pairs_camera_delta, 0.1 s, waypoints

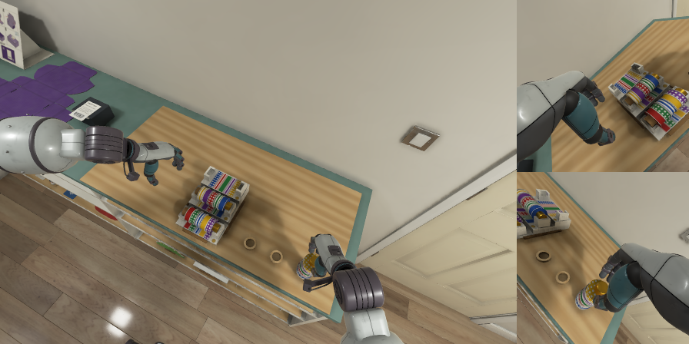R 179 277 777, -10 56 82, 10 -82 57, 44, tips 22 26 153, 30 90 155, 6 90 155. L -315 2 848, -10 56 82, -65 59 -48, 74, tips 22 -11 153, 30 -104 155, 5 -105 155. Base. Camera 944, 10 -56 -82

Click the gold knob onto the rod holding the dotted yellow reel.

R: position x=+0 y=+2 z=+3 rotation rx=-0.2 ry=+0.5 rz=-0.6 grip=-18 thumb thumb_x=+0 thumb_y=+11 thumb_z=+0 index index_x=+0 index_y=-9 index_z=+0 middle middle_x=+0 middle_y=-9 middle_z=+0 | L: position x=+0 y=+0 z=+0 rotation rx=+0.0 ry=-0.2 rz=+0.2 thumb thumb_x=+0 thumb_y=+0 thumb_z=+0 index index_x=+0 index_y=+0 index_z=+0 middle middle_x=+0 middle_y=+0 middle_z=+0 | base forward=+1 left=+0 turn_left=+0.0
